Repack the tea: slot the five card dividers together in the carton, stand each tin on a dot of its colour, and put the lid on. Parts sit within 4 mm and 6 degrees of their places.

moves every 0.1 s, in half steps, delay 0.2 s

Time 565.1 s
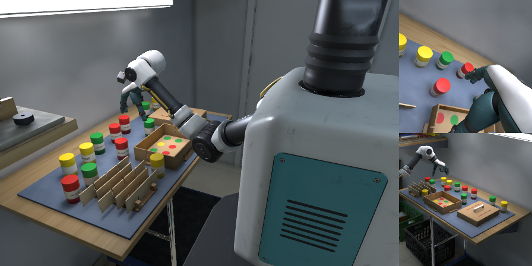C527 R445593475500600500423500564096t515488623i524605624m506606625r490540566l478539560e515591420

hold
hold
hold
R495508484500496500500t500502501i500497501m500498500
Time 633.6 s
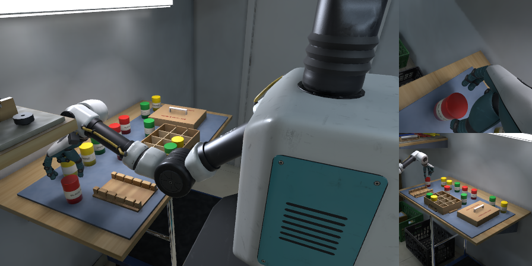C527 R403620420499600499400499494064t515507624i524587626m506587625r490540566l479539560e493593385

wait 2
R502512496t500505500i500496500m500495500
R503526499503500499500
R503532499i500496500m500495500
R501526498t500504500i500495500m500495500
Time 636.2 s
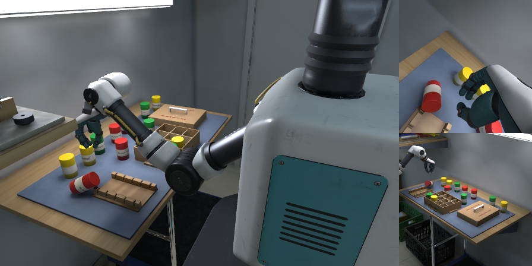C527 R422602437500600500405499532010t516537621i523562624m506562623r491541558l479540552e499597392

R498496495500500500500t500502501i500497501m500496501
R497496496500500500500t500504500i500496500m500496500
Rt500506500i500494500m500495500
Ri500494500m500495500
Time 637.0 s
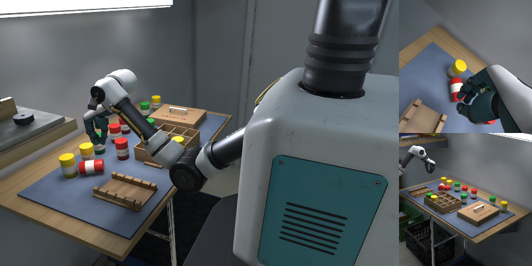C527 R425601439500600500407500537002t515538624i524555626m506555625r490541566l479539559e501598395

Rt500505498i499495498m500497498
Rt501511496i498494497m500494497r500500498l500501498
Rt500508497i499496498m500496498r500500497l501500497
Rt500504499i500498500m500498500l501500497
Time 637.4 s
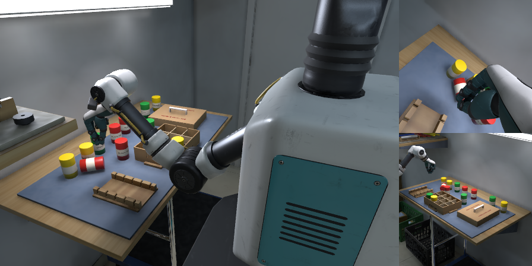C527 R425601439500600500407500537000t515542624i524550625m506551625r490541566l479539559e501598394

R504498497502496501500t500500499i500501500m500502500l501500499
R510498498503488504500t500487501i502514502m501514502r500500501l500500501
R517502502505480507500t500474501i500527501m501528501r500500502l500500502
R522504505506472510500t500470500i501533500m499530500
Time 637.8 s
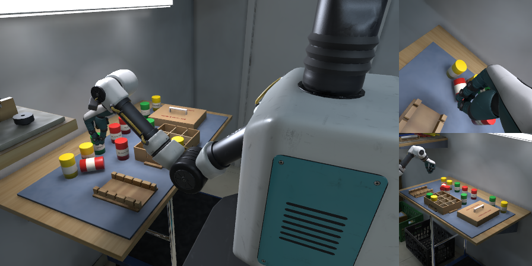C527 R425601439500600501406499535000t515541624i524551626m507551625r490540563l479539557e501598395

R526506506508468511500m499520499r500500502l500500502
R526504506508466511500i499511497m499510499
R527506505508464511500
R527506505507464513500
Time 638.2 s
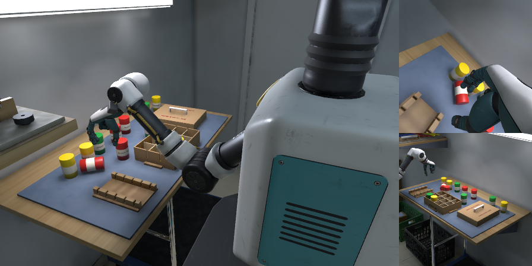C527 R429603441492600505402492516056t515512624i525582626m506582626r490540565l479539559e509602400

R526506506507464513500i500501500
R526504506507466513500
R526506506508466511500
R528506507508466511500
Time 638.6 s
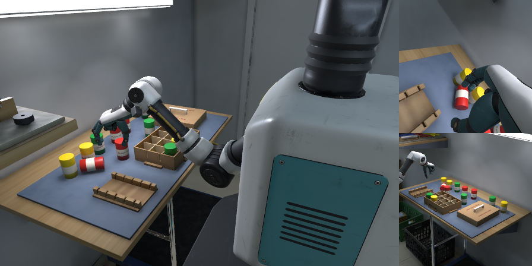C527 R434604443483598508402484490060t515509624i524584625m506585625r490540566l479539560e521604408

R528504507508464511500
R526504506507464513500
R526506506507464513500
R528508507506466510500
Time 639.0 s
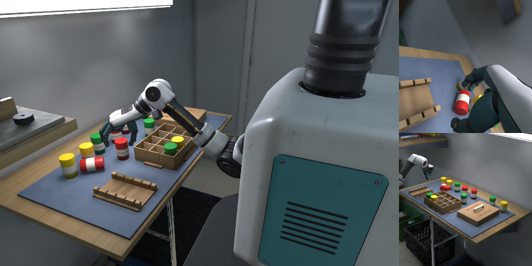C527 R439606445473596508409478465060t515509624i524584625m506585625r490540566l479539560e533603418

R528506507508466511500
R526506506508464511500
R525506508508464511500
R525506508507466513500
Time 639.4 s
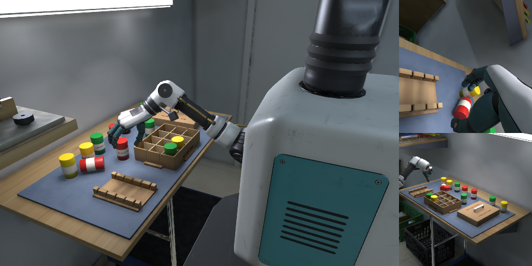C527 R444608447464593506422474443060t515509624i524584625m506585625r490540566l479539560e543599426

R525506508507466513500
R525506508508464511500
R525504508508464511500
R526506506508464511500
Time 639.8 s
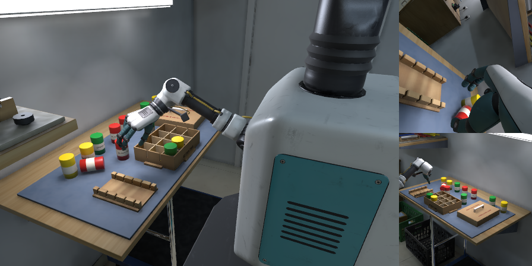C527 R449610448456590501441472424060t515509624i524584625m506585625r490540566l479539560e549594431

R525506508508466511500
R525506508508466511500
R521504506506468510500
R518504505507472508500
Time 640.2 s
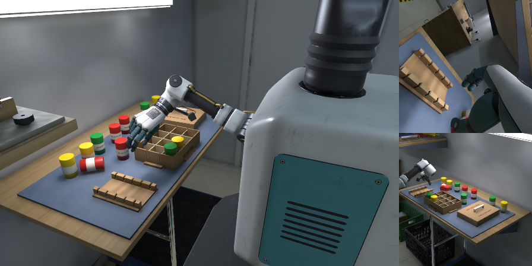C527 R454611450449586494464473411060t515509624i524584625m506585625r490540566l479539560e549590434

R513502502504482505500
hold
R503496499500498500500
R501496498
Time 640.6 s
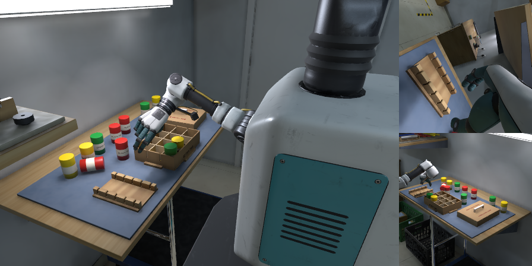C527 R457613452447584489481475405060t515509624i524584625m506585625r490540566l479539560e547589435

hold
hold
B500496504
B501490510
B502482518
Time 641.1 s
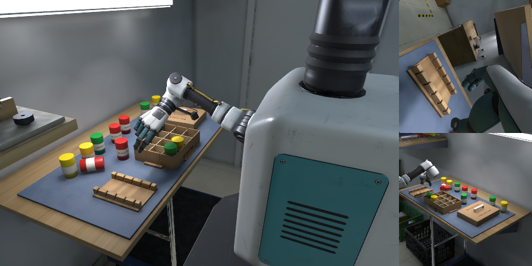C527 R457613452447584488481475405060t515509624i524584625m506585625r490540566l479539560e547588435

B502475525
B503468532
B504463537
B504458543
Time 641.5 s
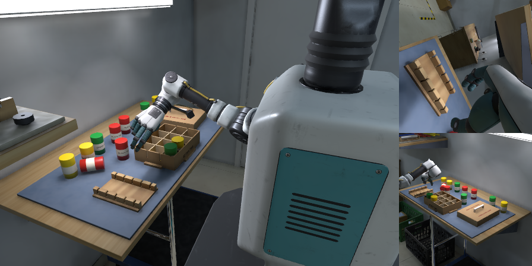C527 R453612454447584486486475404060t515509624i524584625m506585625r490540566l479539560e543588442

B504455546
B505452549
B506450551
B506449551
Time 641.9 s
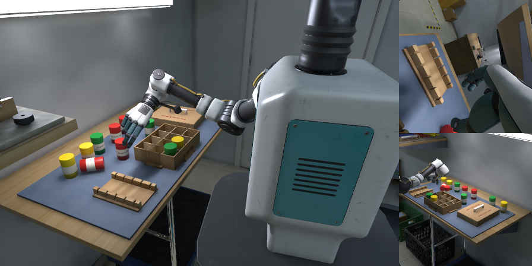C527 R442613460449584479498475403060t515509624i524584625m506585625r490540566l479539560e534588459

B506450550
B505453548
B504456545
B504459542
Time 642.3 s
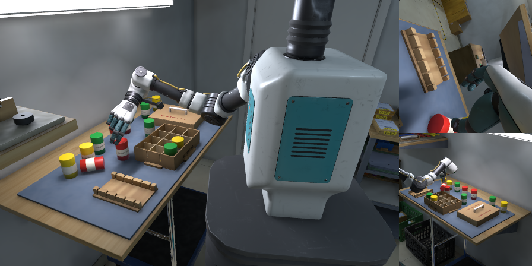C527 R428613464453584472513475404060t515509624i524584625m506585625r490540566l479539560e519588477

R503496495 B504464536
B503470530
B502476524
B501484517
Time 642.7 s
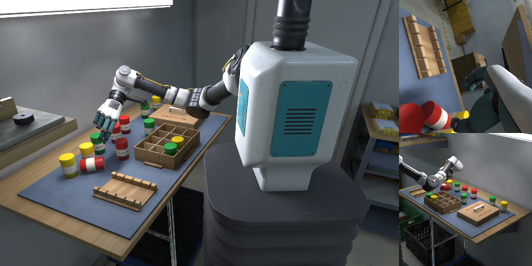C527 R416613466457584466525475406060t515509624i524584625m506585625r490540566l479539560e505589491

B501491510
hold
hold
hold
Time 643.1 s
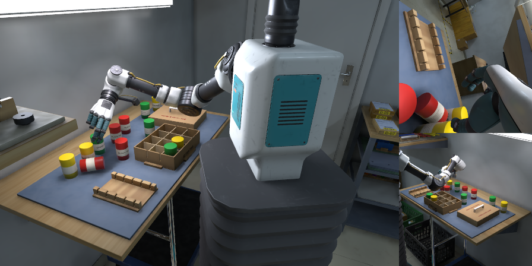C527 R411613467459584464530475408060t515509624i524584625m506585625r490540566l479539560e498589496

hold
hold
hold
hold
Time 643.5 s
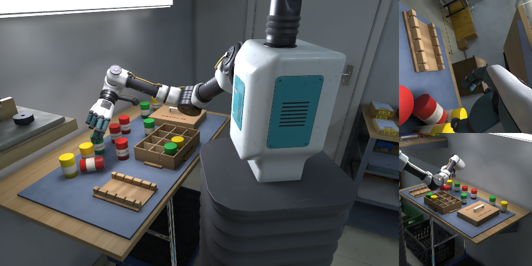C527 R411613466459584464530475408060t515509624i524584625m506585625r490540566l479539560e498588496

hold
hold
R503522495
R503550495
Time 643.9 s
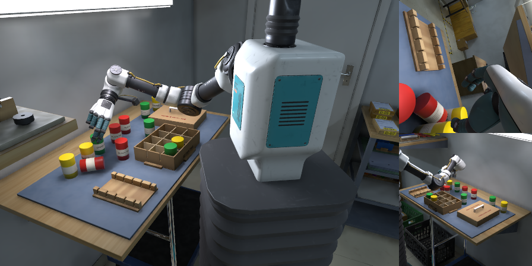C527 R411613467459584464530475408060t515509624i524584625m506585625r490540566l479539560e498588496

R504566493500502500500
R504562493502502501500
R505540494
hold
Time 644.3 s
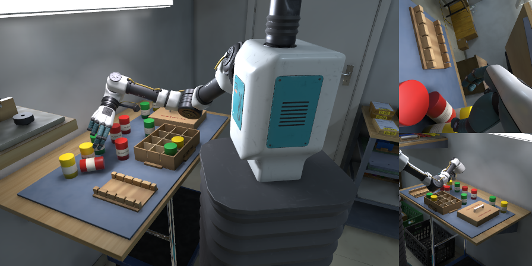C527 R411621466459584464529475408060t515509624i524584625m506585625r490540566l479539560e498591493

hold
hold
hold
R498512495
R496528491
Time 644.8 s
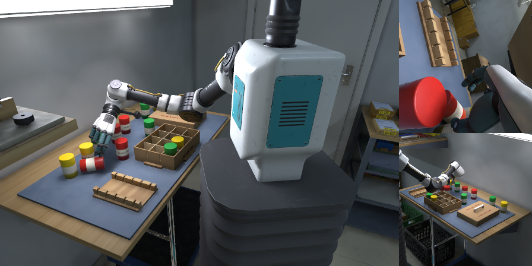C527 R412627465459584465529476408060t515509624i524584625m506585625r490540566l479539560e499593492

R496538487
R495538488
R495534488
R496528489
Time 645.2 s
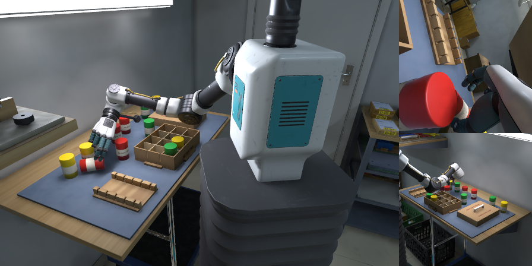C527 R411632464459584465529475408060t515509624i524584625m506585625r490540566l479539560e498595489

R501516494
R502504496
hold
hold
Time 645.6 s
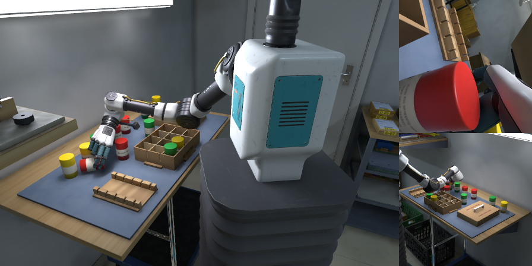C527 R409638463459584465529475408060t515509624i524584625m506585625r490540566l479539560e496597485

hold
Rt500506500i500495500m500495500
hold
Rt500506500i500495500m500495500
Rt500504500i500495500m500495500
Rt500504500i500495500m500495500
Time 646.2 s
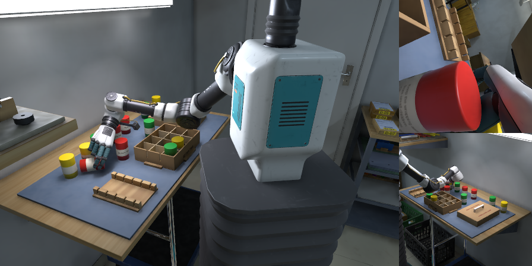C527 R409638463459584465529476407053t515513624i524581625m506581626r490540566l479539560e496597485

Rt500499500i500495500m500495500
Rt500502500i500499500m500499499
Rt501510499i499497500m500497499r500500499l500500498
Rt501517497i499495499m500495498r500500497l501500497
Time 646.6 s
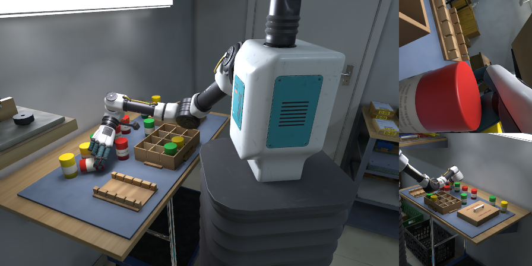C527 R409638463459584465529476407047t515515624i524577625m506577626r490540566l479539560e496597485

Rt501518497i499493499m500493498
Rt501518497i499491498m500491498r500500497l501501497
Ri499490498m500490498r500500497
Rl500500498
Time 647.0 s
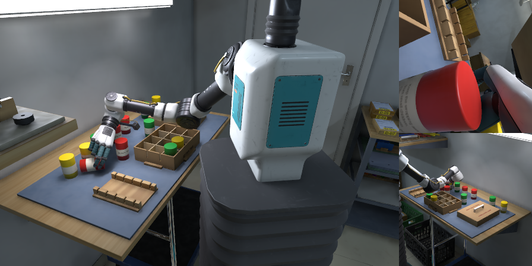C527 R409638463459584465529476407045t515517624i524577625m506577625r490540563l479539557e496597485

Rr500500497l500500498
hold
Ri500492499m499492498r500501497l500501498
hold
hold
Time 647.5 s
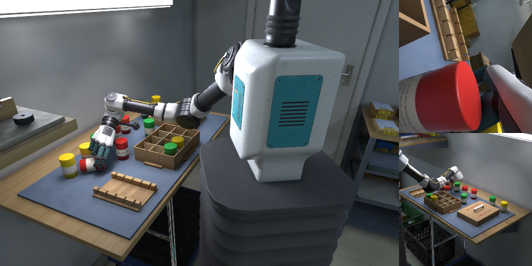C527 R409638463459584465529476407044t515517624i523576625m507576625r490540559l479540554e496597485

R503462499r500501498l500501498
R503426499
R503406499
R504412497501502498500
R504430497503512490500t500518497r500501499
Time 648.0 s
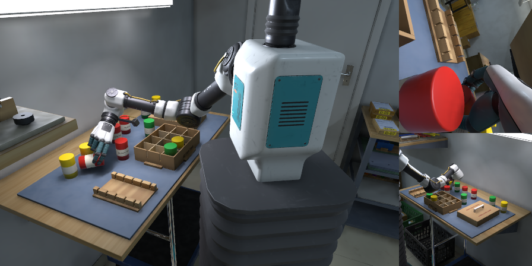C527 R409632463459584465529476407044t515517624i524576625m506576625r490542557l478541551e497596488

R505452496505522482500
R505462498505528478500
R505464498503528477500
R505470498503528477500
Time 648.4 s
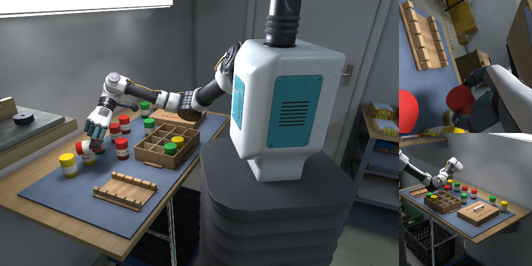C527 R410618463462587470520476405044t515517624i524576625m506576625r490542556l478542551e498592492

R505478498501528476500
R505484498501528476500
R505484498499528475500
R503486499499528475500
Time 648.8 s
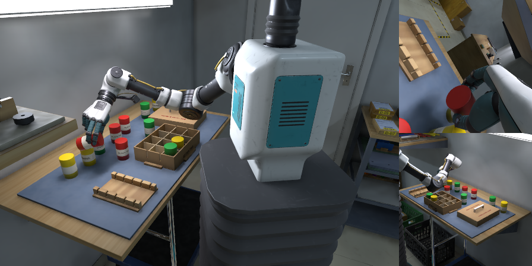C527 R411613463472593478497476403044t515517624i524576625m506576625r490543556l478542551e499591494

R503486499497528476500
R504486500497528476500
R506488501496528478500
R506494501494528477500
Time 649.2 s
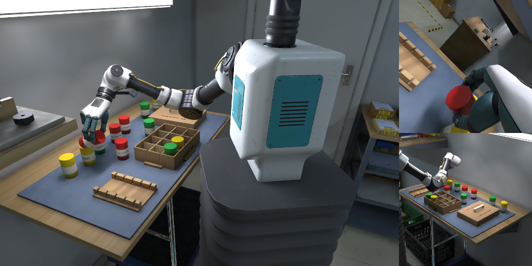C527 R412611463485597481473478406044t515517624i524576625m506576625r490543556l478542551e499591494

R506504501491528478500
R505514503491528478500
R505520503491528478500
R505510503489528478500
